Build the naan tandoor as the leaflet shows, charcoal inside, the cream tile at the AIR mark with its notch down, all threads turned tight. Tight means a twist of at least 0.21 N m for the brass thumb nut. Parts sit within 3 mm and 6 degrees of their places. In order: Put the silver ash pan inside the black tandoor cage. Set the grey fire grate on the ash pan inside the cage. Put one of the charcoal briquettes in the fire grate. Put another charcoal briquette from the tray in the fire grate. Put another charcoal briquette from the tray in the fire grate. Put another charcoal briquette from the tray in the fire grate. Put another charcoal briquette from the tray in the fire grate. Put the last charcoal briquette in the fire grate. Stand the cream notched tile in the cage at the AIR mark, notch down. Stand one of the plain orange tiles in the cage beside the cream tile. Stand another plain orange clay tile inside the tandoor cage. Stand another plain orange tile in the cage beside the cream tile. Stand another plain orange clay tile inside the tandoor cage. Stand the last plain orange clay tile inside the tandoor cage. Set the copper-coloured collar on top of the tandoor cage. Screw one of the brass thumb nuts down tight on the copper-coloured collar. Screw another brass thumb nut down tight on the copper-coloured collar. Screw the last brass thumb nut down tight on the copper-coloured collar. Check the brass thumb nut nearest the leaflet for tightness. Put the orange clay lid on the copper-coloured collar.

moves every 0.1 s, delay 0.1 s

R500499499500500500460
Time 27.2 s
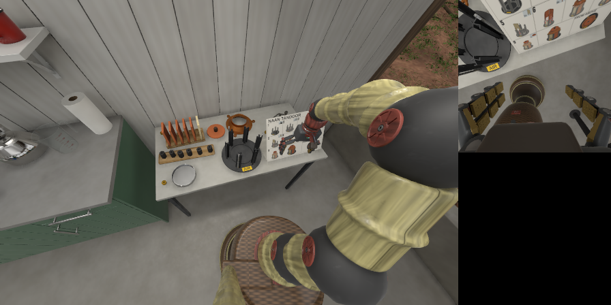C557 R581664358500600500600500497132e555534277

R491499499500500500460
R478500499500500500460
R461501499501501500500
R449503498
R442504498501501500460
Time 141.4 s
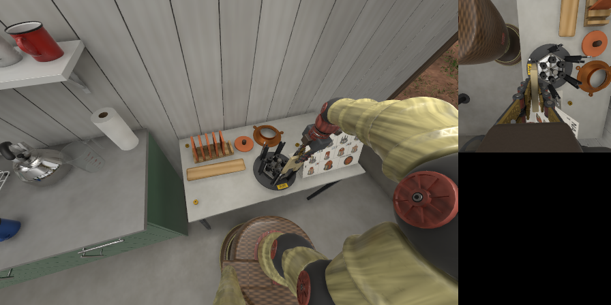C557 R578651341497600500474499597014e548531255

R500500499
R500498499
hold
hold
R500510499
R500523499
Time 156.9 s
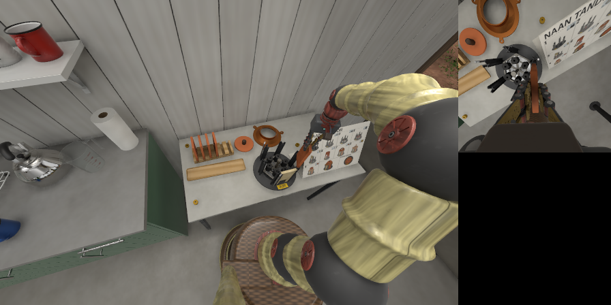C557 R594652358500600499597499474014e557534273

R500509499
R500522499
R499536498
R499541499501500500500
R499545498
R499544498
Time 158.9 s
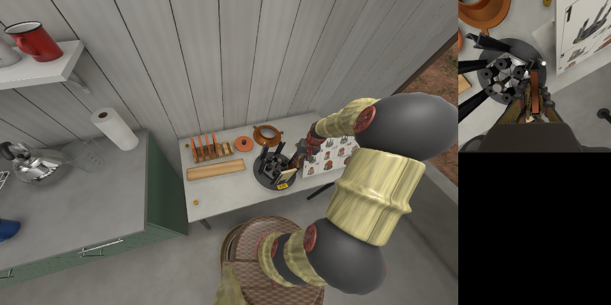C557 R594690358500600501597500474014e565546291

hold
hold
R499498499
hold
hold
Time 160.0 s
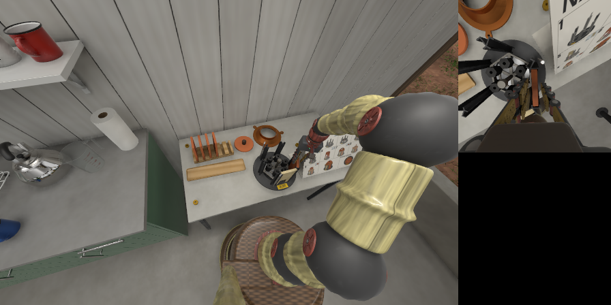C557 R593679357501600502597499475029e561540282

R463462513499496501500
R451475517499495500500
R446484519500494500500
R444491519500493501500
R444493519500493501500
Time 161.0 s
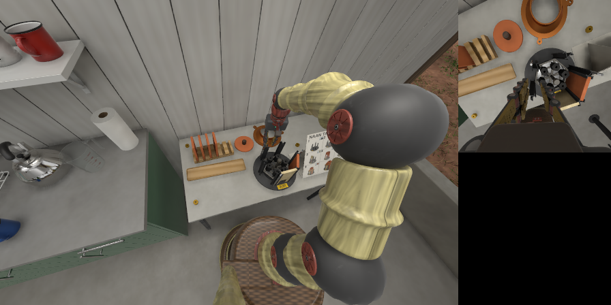C557 R545664375502600500600498495029e544539287

R444498520501492502500
R444499519501493501500
R444498519500493501500
R445498519500493501500
R445499519500492502500
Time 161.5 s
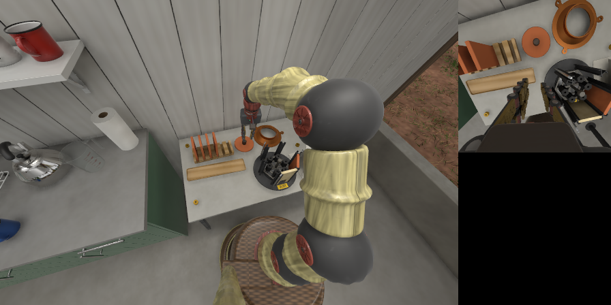C557 R517663385501600500600499508029e535543296

R445501519500493502500
R445501519501493501500
R446505519501494501500
R447509517501494501500
R452518516500494501500
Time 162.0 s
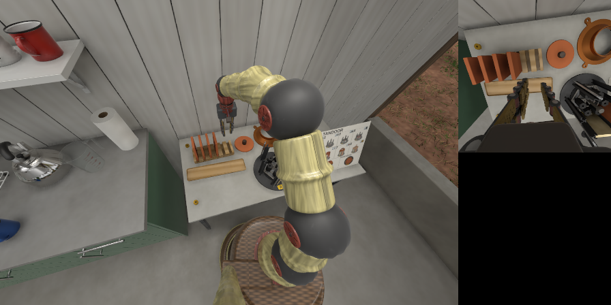C557 R490665394501600500598499520029e522551307

R459525514500495501500
R475529508500497501500
R490525503501498501500
R500514499
R502504499
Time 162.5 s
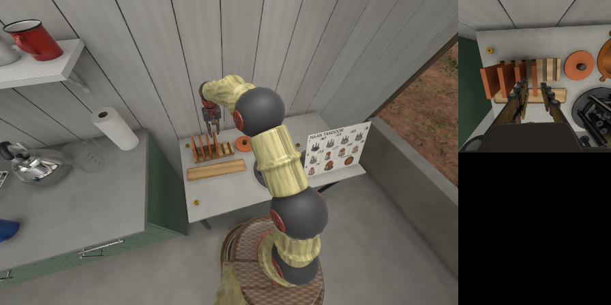C557 R476677399501600500597499526029e516560314

hold
hold
hold
hold
hold
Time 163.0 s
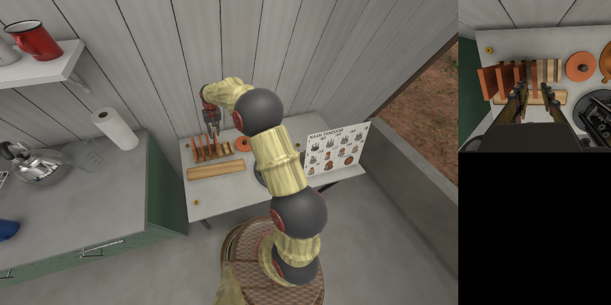C557 R476678399500600500597500526029e515560314

R502497498
hold
R502498499
hold
hold
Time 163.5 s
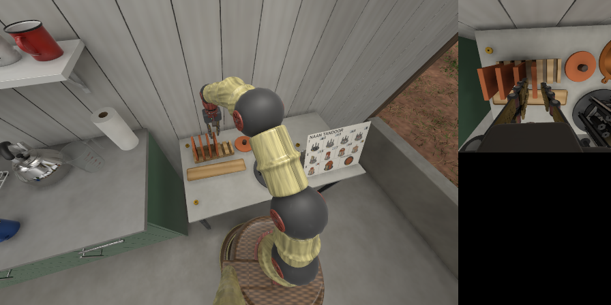C557 R476678399500600500597500526029e515560314

hold
R501506499
R501514499
R502523498
R501524499
R501522498
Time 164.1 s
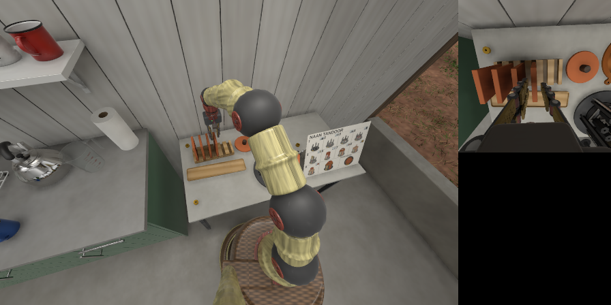C557 R476685399500600500597500526029e514563317

R501516499
R501508499
hold
hold
R501498498500500501478
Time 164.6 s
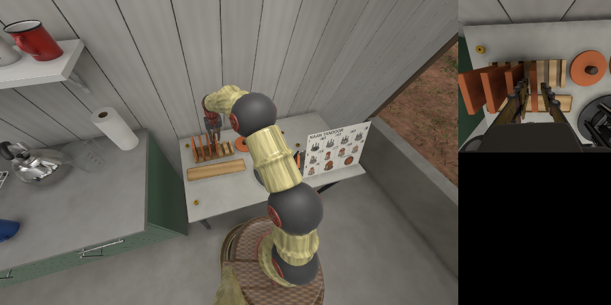C557 R476691399500600500597500526029e514565318

R501498499
hold
hold
hold
hold
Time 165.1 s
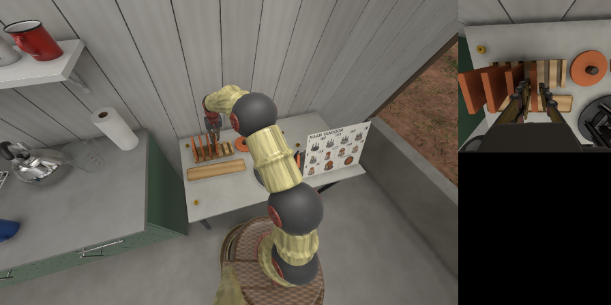C557 R476691399499600500597501526014e514565318

hold
hold
hold
hold
R501485499
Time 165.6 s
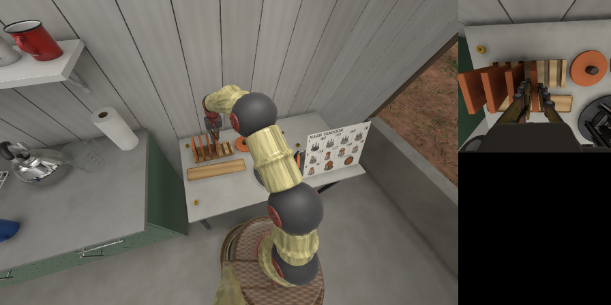C557 R476691399499600500597501526014e514565318

R501471498
R503453499501499500500
R507443497500497500500
R517441496500496500500
R527444495500495500500
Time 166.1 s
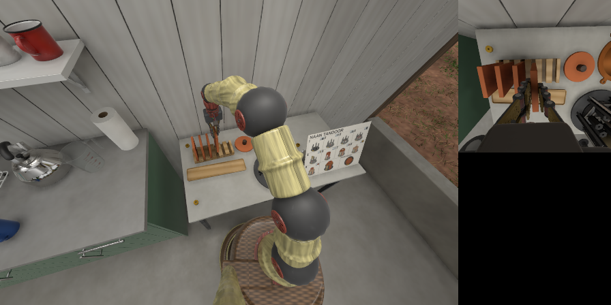C557 R479671398500600500596500529014e518556311

R539453493500495500500
R545457492500494500500
R550464491500493499500
R553468490500493499500
R555473490499493499500
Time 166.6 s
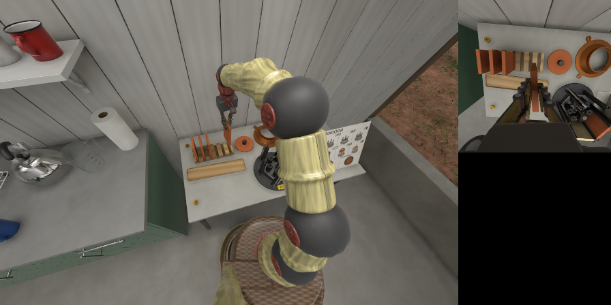C557 R500652395500600500592500539014e530545300

R556475489499493499500
R557477489500493499500
R558479489500493499500
R558481488500492499500
R558482489500492499500
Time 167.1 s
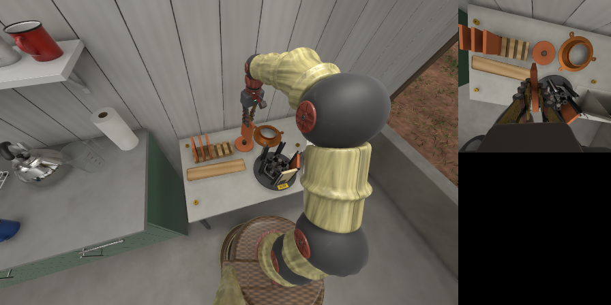C557 R528642390500600500586500551014e540539291

R559483489500492499500
R559483489499493499500
R559484489499493499500
R559485489500493499500
R560486489500493499500
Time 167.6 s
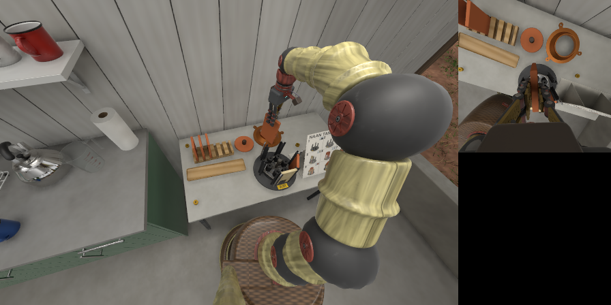C557 R556635385500600499579500561014e549536284

R560487488500494499500
R560492489500494499500
R558499490500494499500
R547516491500495499500
R533531493500496499500
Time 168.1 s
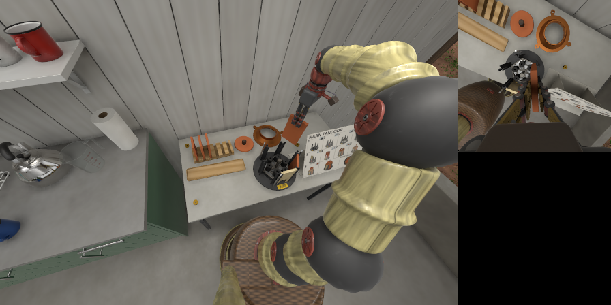C557 R584635380501600500572500569014e556536283

R516535496
R505528499
R500515499
hold
hold
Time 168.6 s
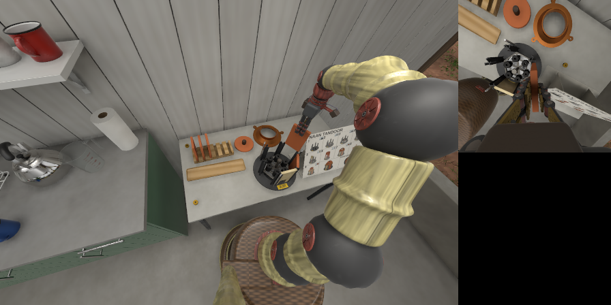C557 R589647379501600499571499570014e558538286

hold
hold
hold
hold
R498498499
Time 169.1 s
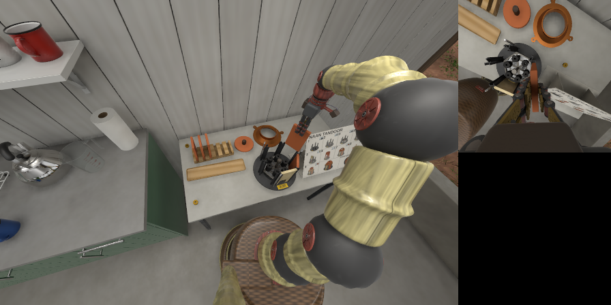C557 R589647379501600499571499570014e558538286

hold
hold
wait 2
R499499500
R498500500
R497502500500499500500
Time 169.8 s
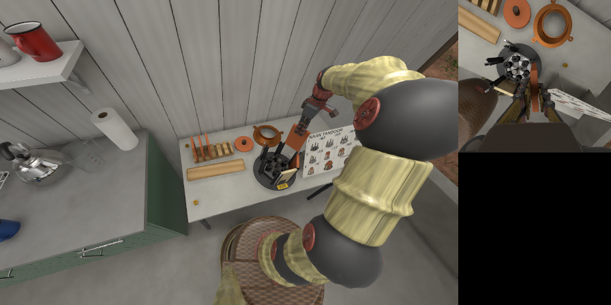C557 R588648379501600499571499570014e558538287

R498502499
R499503498
R500502498
R500502499
R500502499
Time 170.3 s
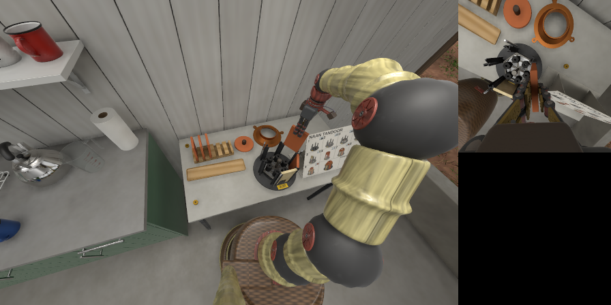C557 R587650379501600499570499571014e558539288

hold
hold
hold
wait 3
R500497498
hold
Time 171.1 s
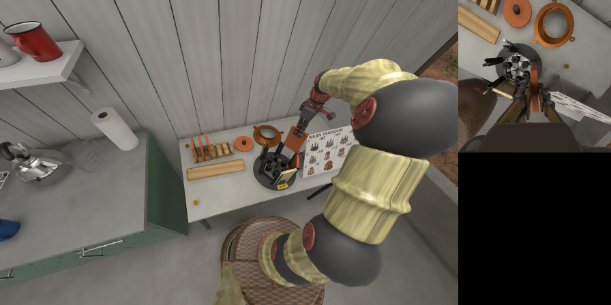C557 R587651379501600499570499571014e558539288

hold
hold
R500509499
R500522499
R500536498
R500541499
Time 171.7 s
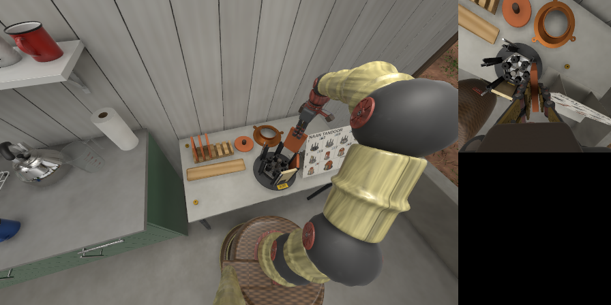C557 R588657379501600499570499571014e560541291

R500544499
R500544498500500501500
R500543498
R500542498
R499534499
